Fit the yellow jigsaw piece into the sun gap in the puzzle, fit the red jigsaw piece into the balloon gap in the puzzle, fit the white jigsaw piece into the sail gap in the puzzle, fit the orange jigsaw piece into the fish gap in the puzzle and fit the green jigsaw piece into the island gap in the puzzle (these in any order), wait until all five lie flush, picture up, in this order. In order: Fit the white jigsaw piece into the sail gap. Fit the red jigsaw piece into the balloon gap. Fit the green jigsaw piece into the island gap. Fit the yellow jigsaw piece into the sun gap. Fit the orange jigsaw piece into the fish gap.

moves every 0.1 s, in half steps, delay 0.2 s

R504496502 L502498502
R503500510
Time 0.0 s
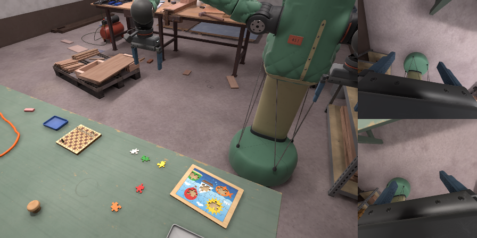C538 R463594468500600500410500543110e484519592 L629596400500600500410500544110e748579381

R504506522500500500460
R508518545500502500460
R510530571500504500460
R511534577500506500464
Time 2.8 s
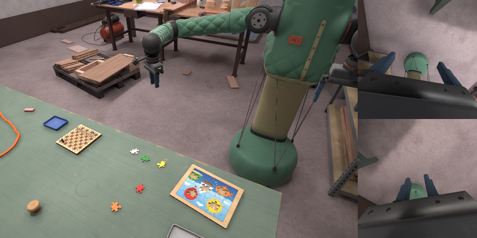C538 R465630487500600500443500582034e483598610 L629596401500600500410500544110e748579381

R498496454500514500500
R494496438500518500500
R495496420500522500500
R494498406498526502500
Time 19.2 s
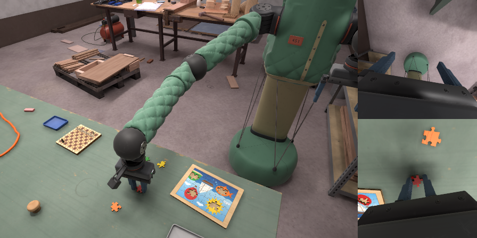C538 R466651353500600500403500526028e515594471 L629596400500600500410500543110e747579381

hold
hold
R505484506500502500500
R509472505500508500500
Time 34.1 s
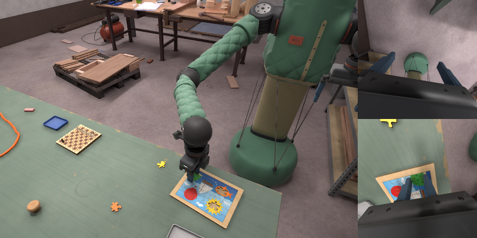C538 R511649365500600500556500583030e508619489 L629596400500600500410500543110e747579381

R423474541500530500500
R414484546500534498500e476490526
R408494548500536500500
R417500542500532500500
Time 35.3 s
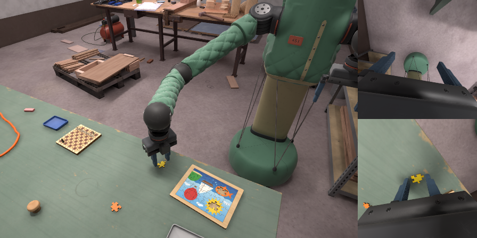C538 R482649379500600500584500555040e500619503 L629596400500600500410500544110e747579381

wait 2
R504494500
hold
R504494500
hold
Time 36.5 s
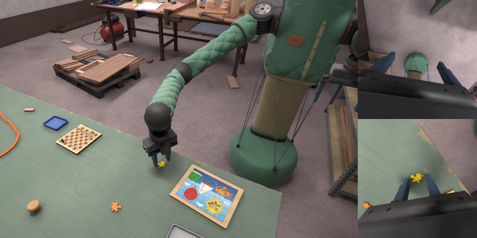C538 R483649379500600500584500555040e500620503 L629596400500600500410500543110e747579381

R502504502
R502502502
hold
hold
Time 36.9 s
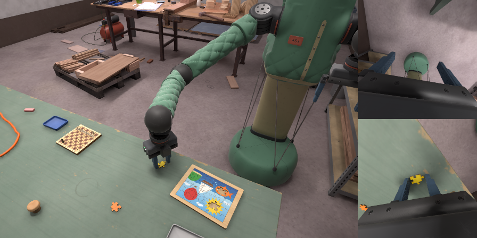C538 R483651379500600500584500555040e500620503 L629596400500600500410500543110e747579381

hold
hold
hold
R500496504
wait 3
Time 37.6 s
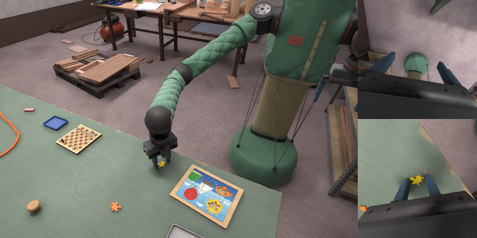C538 R483651379500600500584500555040e500620503 L629596400500600500410500543110e747579381

R502496502500500500497
hold
R502496502500500500497
hold
R502496502500500500497
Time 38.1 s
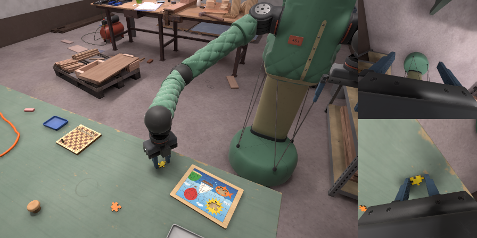C538 R483651379500600500584500555034e500620503 L629596400500600500410500543110e747579381

hold
R502496502500500500497
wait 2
R502486500498498500500
R506474497498494500500
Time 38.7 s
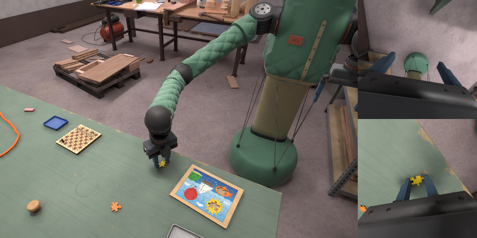C538 R483651379500600501584500555034e500620503 L629596400500600500410500543110e747579381

R517470486500480500500
R532472473500462500500e514474457
R546476458500444500500e521470446
R556480451500434500500e527472439
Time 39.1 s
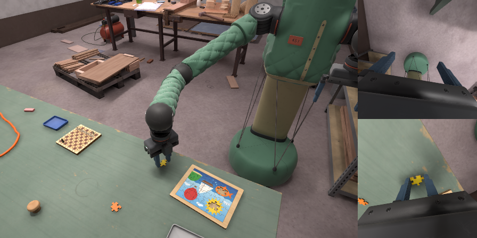C538 R486647376500600500575500567034e501617500 L629596400500600500410500543110e747579381

R563482446500428500500e534476435
R561484446500426500500e536474434
R561486446500424500500
R561490446500424500500
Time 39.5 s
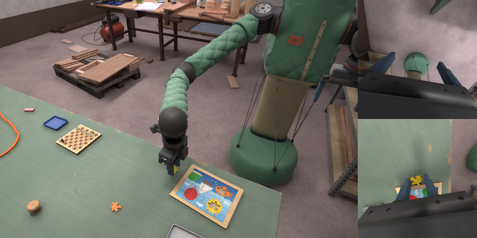C538 R498644365500600500533500594034e505612490 L629596400500600500410500544110e747579381

R561492446500426500500
R563494444498424500500
R561496446498424500500
R560498448500428500500e552472435
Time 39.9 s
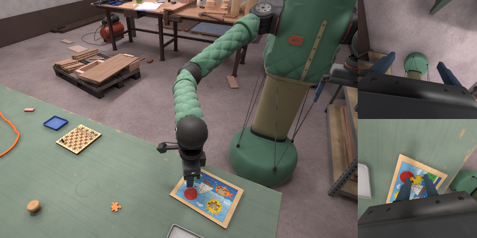C538 R511643353500600500477500597034e512607478 L630596400500600500410500543110e747579381

R558500449500430500500e554468435
R550504455500436500500
R539508466498450500500
R532512475498462498500
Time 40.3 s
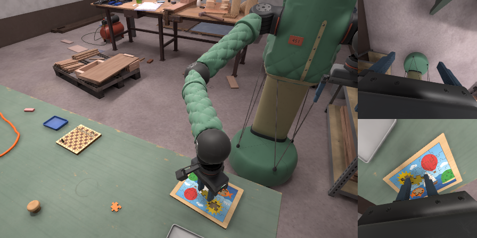C538 R522644342500600501433499574034e520602468 L630596400500600500410500543110e747579381

R517512488500478500500
R506512497500492500500
R500510502
R498508502
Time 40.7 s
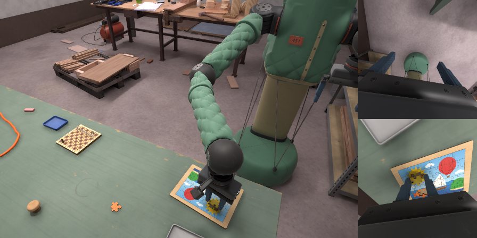C538 R527647338500600500420499560034e524602465 L630596400500600500410500543110e747579381

R500504502
hold
R500498504
hold
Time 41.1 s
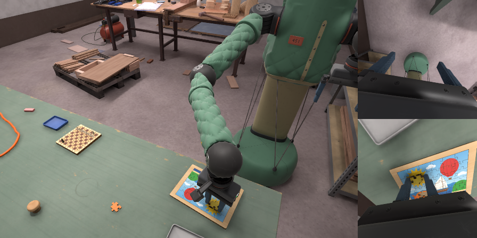C538 R527649338500600500420500560034e525603465 L630596400500600500410500543110e747579381

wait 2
R500498502
hold
R500500502500498500500
R498502504
R498502504
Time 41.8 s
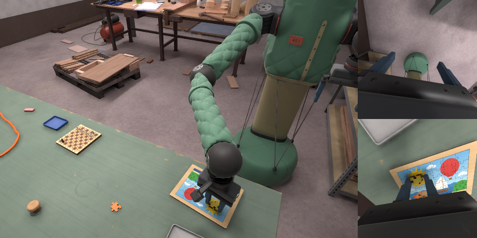C538 R527649338500600500420500560034e525603465 L630596400500600500410500543110e747579381

R498500504
R500500502500498500500
hold
hold
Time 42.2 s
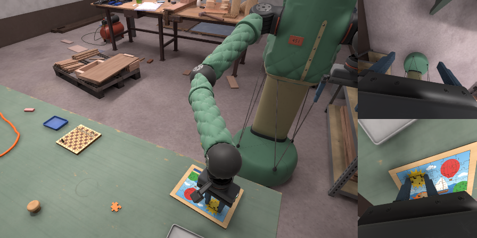C538 R527650338500600500420500560034e525603465 L630596400500600500410500543110e747579381

hold
R498498504
hold
hold
R498498504
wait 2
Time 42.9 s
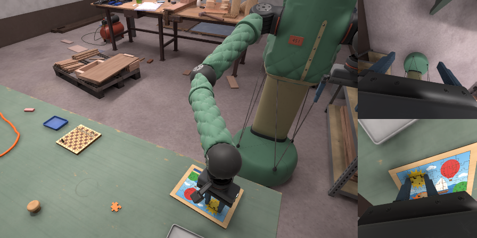C538 R527650338500600500419500559034e525603465 L630596400500600500410500543110e747579381

hold
hold
hold
R498498504
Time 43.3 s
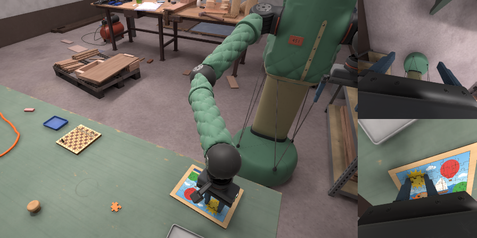C538 R527650338500600500419500559034e525603465 L630596400500600500410500543110e747579381

hold
hold
hold
hold
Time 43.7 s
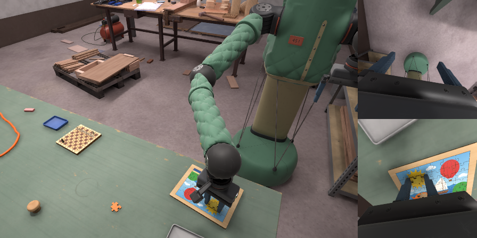C538 R526650338500600500419500559034e524604465 L630596400500600500410500543110e747579381

hold
hold
hold
hold
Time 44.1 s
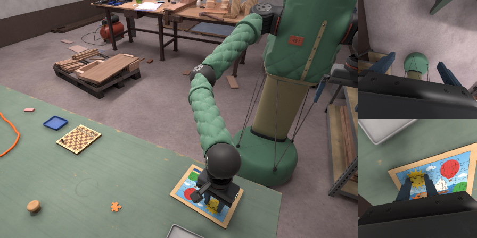C538 R526650338500600500419500559034e524604465 L630596400500600500410500543110e747579381

hold
R498498504500500500503
hold
hold
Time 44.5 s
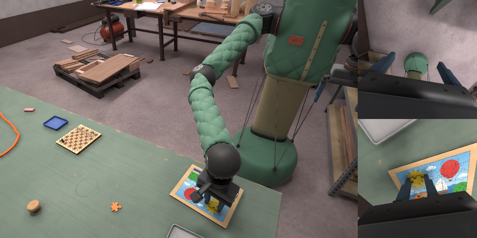C538 R526650338500600500419500559034e524604465 L630596400500600500410500543110e747579381

hold
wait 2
R496484502498500500500
R486472501496500502475
R454468500492500505500
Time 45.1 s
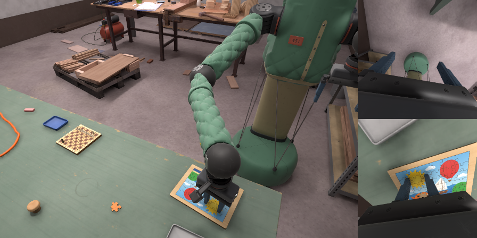C538 R526650338500600500419500559037e524603466 L630596400500600500410500543110e747579381

R421472497487500509500
R395478493483500514500
R385484490481498514500e489478507
R379488491479498514500e488482505
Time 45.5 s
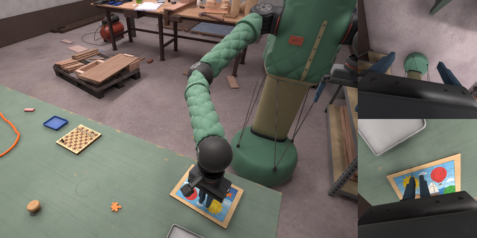C538 R515644337495600493419500559012e519600468 L630596400500600500410500543110e747579381

R383490493479498514500e492488505
R383492493479500516500e496488502
R381494491477500516500
R379496491477498516500
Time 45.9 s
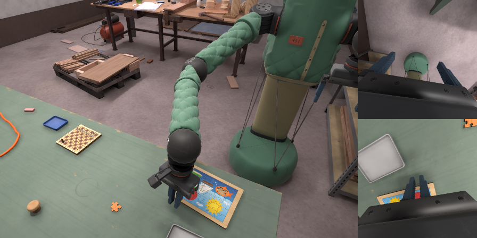C538 R490643335485597479419500558012e514597473 L630596400500600500410500543110e747579381

R381498493477498514500
R383500493477498514500
R389504494479500514500
R411508496483500514500
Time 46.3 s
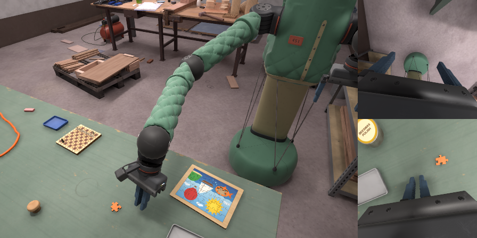C538 R464643332476590465418501557012e512596475 L629596400500600500410500543110e747579381

R434510498487500511500
R464514501
R490510503496500502500
R500504504
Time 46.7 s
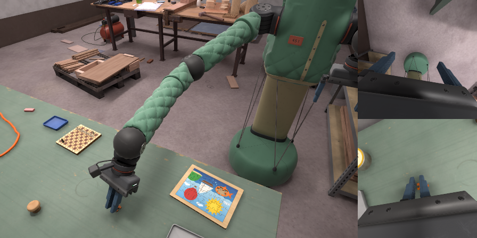C538 R446646331469584456418500557012e513595473 L629596400500600500410500543110e747579381

R502498504
hold
hold
hold
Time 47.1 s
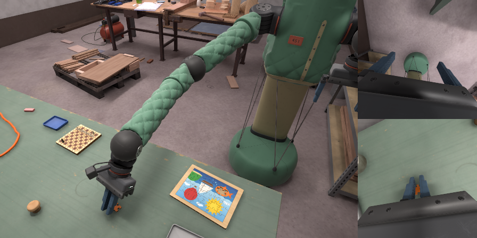C538 R445647331469584455418500557012e514596473 L629596400500600500410500543110e747579381

hold
hold
R504494504
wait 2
R505496506
hold
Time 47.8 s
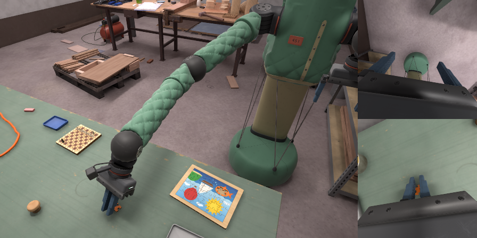C538 R445647330469584455418500557012e514596472 L629596400500600500410500543110e747579381

R505498506
R505502508
R505506508
R505506506
R507502505
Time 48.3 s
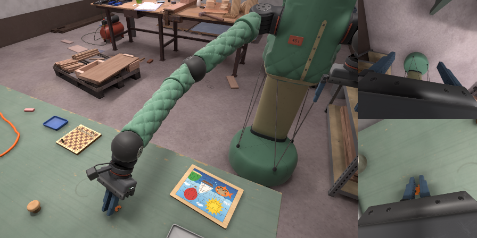C538 R446649331469584455418500557012e514597473 L629596400500600500410500543110e747579381

R507500509
R510498517
R514498523e499508506
R519498528e490510519
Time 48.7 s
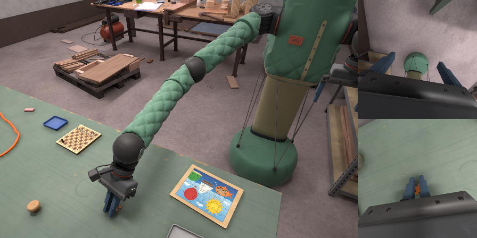C538 R446650331469584455418500557012e512599475 L629596400500600500410500543110e747579381

R523494534
R528494540
R532496543
R532498545
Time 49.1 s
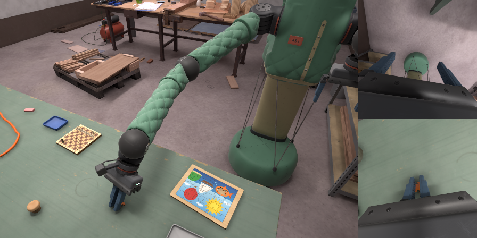C538 R450650337468583455418500557012e504602486 L629596400500600500410500543110e747579381

R532498545
R530498545
R528498542
R528498538
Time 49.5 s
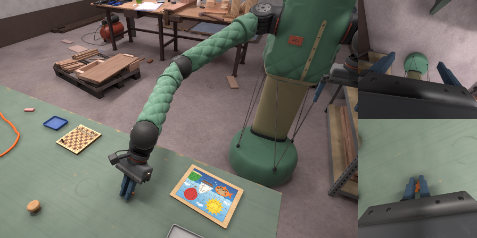C538 R457650346468583455418500557012e497607498 L629596400500600500410500543110e747579381

R523496530e494504519
R518496522
R512498517500500500500
R509498509
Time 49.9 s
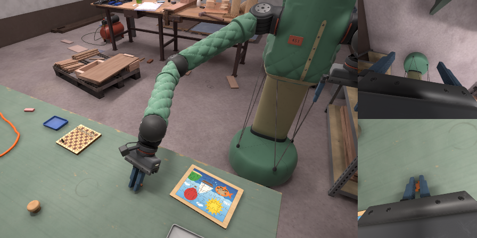C538 R461650354468583455418500557012e493607506 L629596400500600500410500543110e747579381

hold
hold
hold
R502484504502500500500
R503476506508502495529
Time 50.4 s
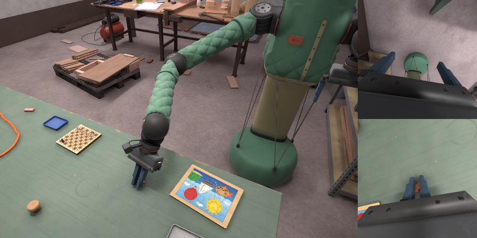C538 R463650355469583455418500557012e493608507 L629596400500600500410500543110e747579381

R505476510521506484500
R509482513536510473500
R511484515547512464500
R514488519551514461500
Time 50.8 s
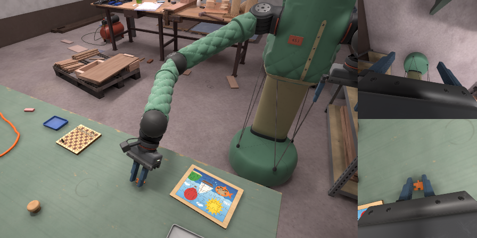C538 R463647356474590464420500559041e495603500 L629596400500600500410500543110e747579381

R514494517541510468500
R513502515528508477500
R507508511515504487500
R505508506506502495500 L500496504
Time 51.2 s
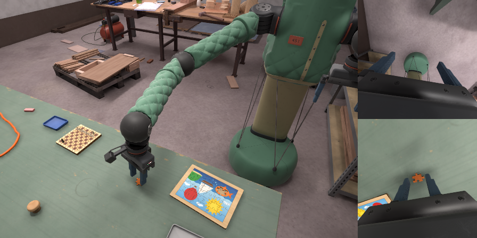C538 R465646359496600495425500566041e504596483 L629596400500600500410500544110e747579381

R500504504
R502500502
hold
hold
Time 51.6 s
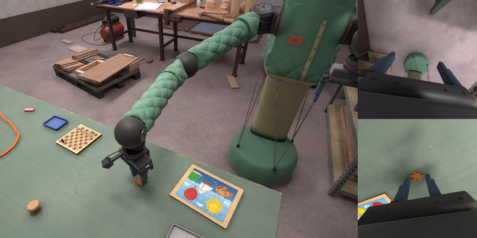C538 R465648360500600500426500567041e506596481 L629596400500600500410500543110e747579381

R502496502 L502498502
hold
R502500502
R502506502
R502510502
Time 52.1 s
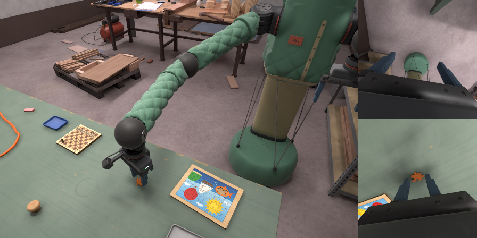C538 R465648360500600500426500567041e506596481 L629596400500600500410500543110e747579381

R502510504
R504506504
R502502504
R502500502
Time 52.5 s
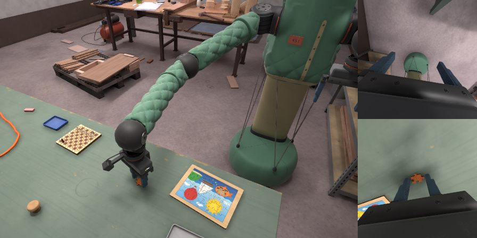C538 R465651360500600500426500567041e506597481 L629596400500600500410500543110e747579381

hold
hold
hold
R502496504500500500497
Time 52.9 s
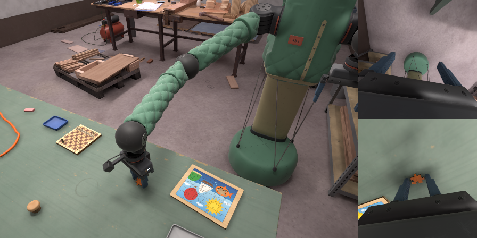C538 R465652360500600500426500567041e507598481 L629596400500600500410500543110e747579381

hold
hold
R502496502500500500497
hold
R502496502500500500496
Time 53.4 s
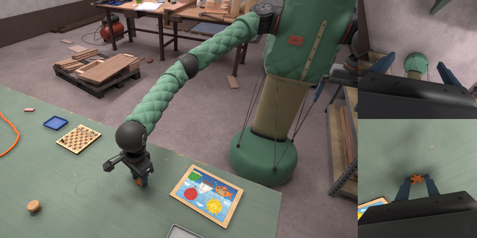C538 R465652360500600500426500567035e507598481 L629596400500600500410500543110e747579381

R502496504
hold
hold
hold
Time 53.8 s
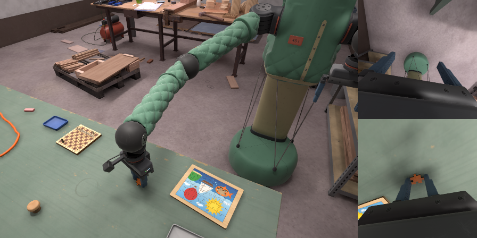C538 R465651360500600500426500567034e507598481 L629596400500600500410500543110e747579381

R506484501
R514472501
R542466498500498500500e511488483
R572468494500496500500
R595472489500494500500
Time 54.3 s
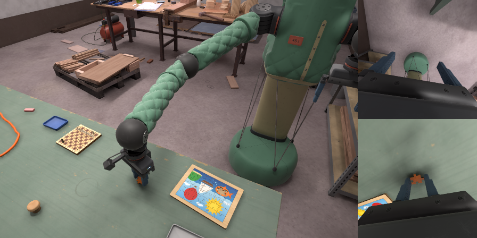C538 R469648359500600500425500567034e505597482 L629596400500600500410500543110e747579381

R603480489500494500500
R609486488500494498500
R612488490500496498500
R610490490500496498500e526514474
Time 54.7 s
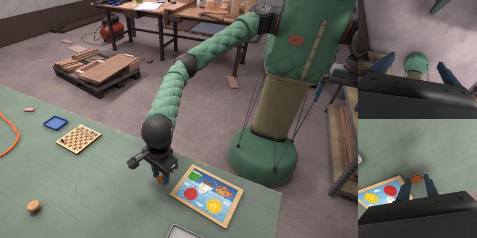C538 R490644357499600500423500563034e506600483 L629596400500600500410500543110e747579381

R612494490500494500500e529514469
R609496488500494500500e533514467
R609498488500494500500e537516465
R601502489500494498500e539518462 L500496502
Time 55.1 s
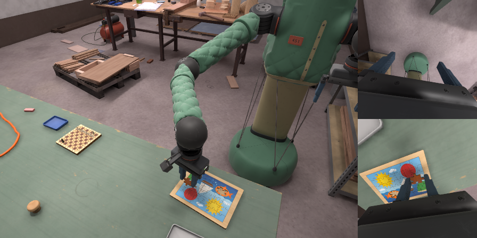C538 R513643354499600500420500561034e509603481 L629596400500600500410500543110e747579381

R590506492e537518467
R568508494500498500500e532512471
R546510498500498500500
R526512500
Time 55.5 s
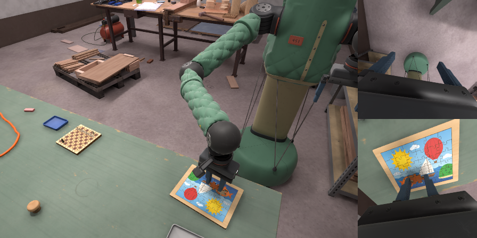C538 R531644352500600500419500558034e513606477 L630596400500600500410500543110e747579381

R512514501
R502512502
R500510504
R498504504
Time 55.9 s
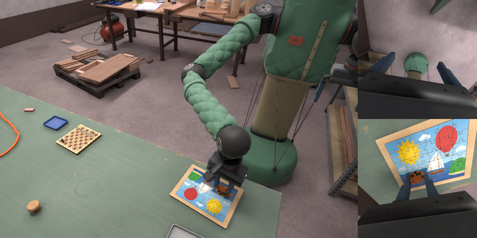C538 R535648351500600500418500558034e515608476 L630596400500600500410500543110e747579381

R500502502
hold
R500496502500498500500
hold
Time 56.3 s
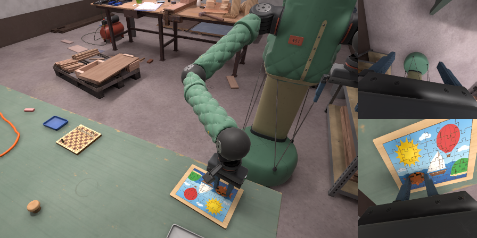C538 R535649351500600500418500558034e515609476 L630596400500600500410500543110e747579381

hold
hold
hold
R498498504
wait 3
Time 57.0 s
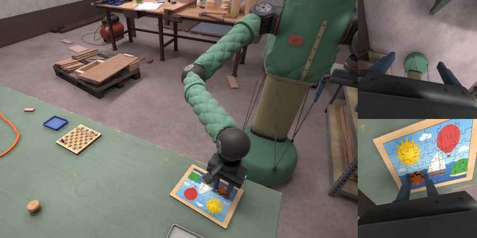C538 R535649352500600500418500557034e515608476 L630596400500600500410500543110e747579381

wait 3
R500498502
R500500502
R500502502
hold
R500500502
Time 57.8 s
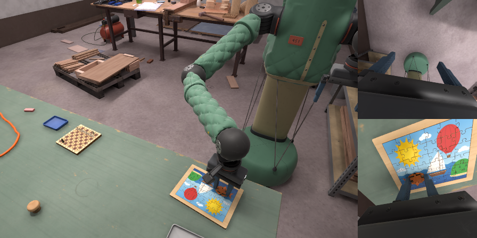C538 R535649352500600500418500557034e515609476 L630596400500600500410500543110e747579381

hold
hold
hold
R500496502500500500515
R500496502500500500504
